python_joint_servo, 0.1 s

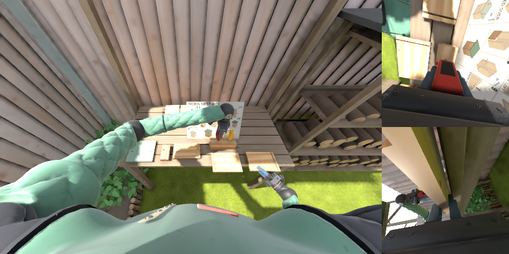R joints -28 15 23 92 124 -63 -21, 444 -465 777, 78 62 0, -1 0 -100, 16. L joints 53 9 -80 94 54 -95 -12, 634 -198 934, 0 0 -100, 100 -2 0, 42. Torso joints 891. Base. Head 0 52. Camera 135 -5 1643, 61 0 -79, 0 -100 0
right.servo_j([-0.493, 0.264, 0.403, 1.612, 2.171, -1.093, -0.358])
right.gripper.move(0.016)
left.servo_j([0.929, 0.158, -1.389, 1.634, 0.936, -1.655, -0.208])
left.gripper.move(0.042)
torso.move(0.891)
base.move(0.000, 0.000, 0.000)
head.move(0.000, 0.906)

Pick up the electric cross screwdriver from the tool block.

right.servo_j([-0.504, 0.267, 0.408, 1.641, 2.171, -1.084, -0.343])
right.gripper.move(0.000)
left.servo_j([0.957, 0.159, -1.373, 1.666, 0.966, -1.691, -0.189])
left.gripper.move(0.032)
